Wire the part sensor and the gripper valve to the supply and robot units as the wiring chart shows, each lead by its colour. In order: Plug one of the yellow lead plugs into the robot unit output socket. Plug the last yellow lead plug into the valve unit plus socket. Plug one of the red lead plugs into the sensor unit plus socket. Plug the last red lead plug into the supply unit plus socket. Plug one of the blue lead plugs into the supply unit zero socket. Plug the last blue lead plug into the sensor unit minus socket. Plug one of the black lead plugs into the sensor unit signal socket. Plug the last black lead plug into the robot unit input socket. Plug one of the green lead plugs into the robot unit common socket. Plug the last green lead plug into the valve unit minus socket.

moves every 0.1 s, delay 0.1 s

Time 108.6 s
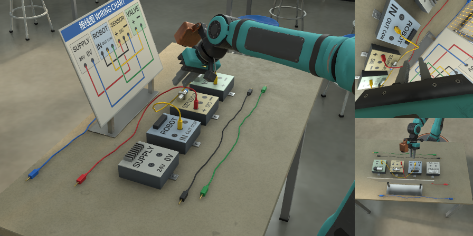C533 R502664545449582527418462458025

R452501462482515495500
R452502462482515495500
R452502462482515495500
R452506461481515495500
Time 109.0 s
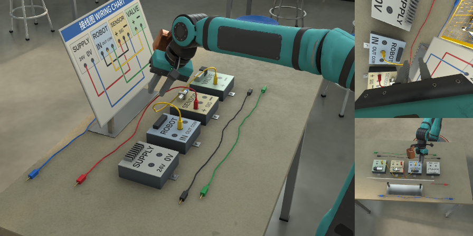C533 R485665533458589517409461483025

R452510461481514494500
R452515462481514494500
R453518462481514495500
R456522464481515495500
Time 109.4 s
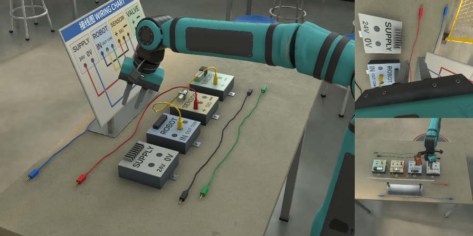C533 R466669518468595502406468511025

R460524466481515495500
R464527470481515495500
R468529472481515495500
R472531475481515495500
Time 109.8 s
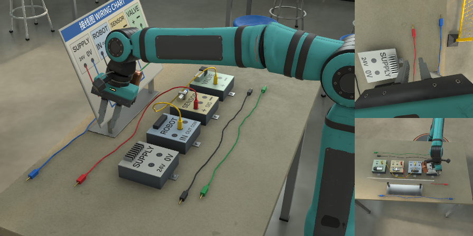C533 R453676507473596489408477531025

R475532477481514495500
R479534480483513495500
R483534483485511496500
R488531487490508497500
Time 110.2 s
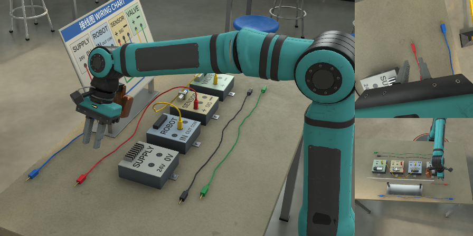C533 R443690499476593471415494552025

R493525491494505499500
R497516495
hold
hold
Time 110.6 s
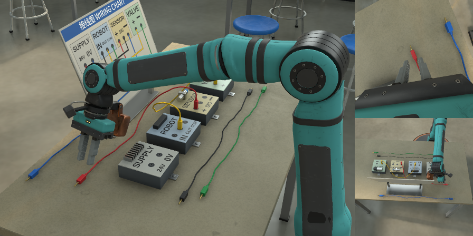C533 R440698496476591466418499557025

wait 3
R501499500
hold
hold
R499506497
R497513494499499499500
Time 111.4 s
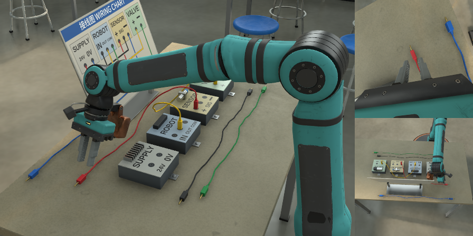C533 R440698496475591466418499557025

R496519491
R495520491
R496517492
R497514494
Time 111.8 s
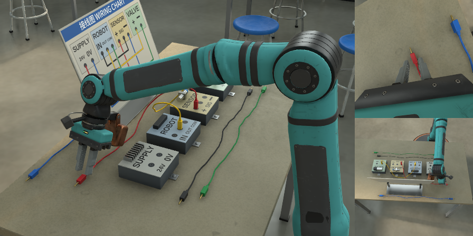C533 R438706493477591465418501557025

R498510495
R499507496
hold
R500501499
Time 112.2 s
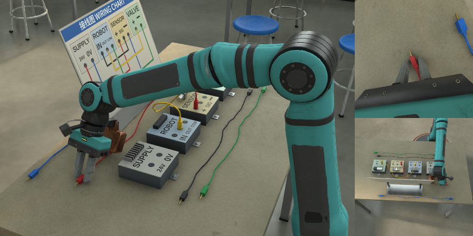C533 R437709491477591465418501557025

hold
hold
hold
R501499500500500500475
hold
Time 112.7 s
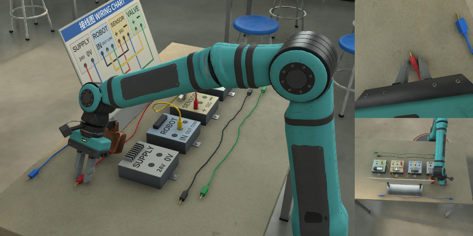C533 R437709491477591465418501557013

hold
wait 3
R503490501502499500500
R506482502504498500500
R510476503508496500500
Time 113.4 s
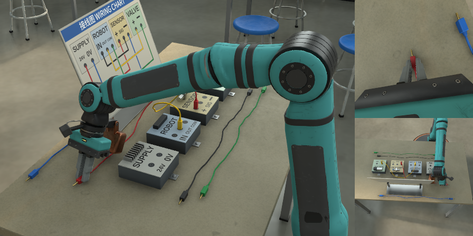C533 R437709491477591465417501556012

R513478503512494500500
R515482503517491500500
R517486503519490500500
R519488502520489500500
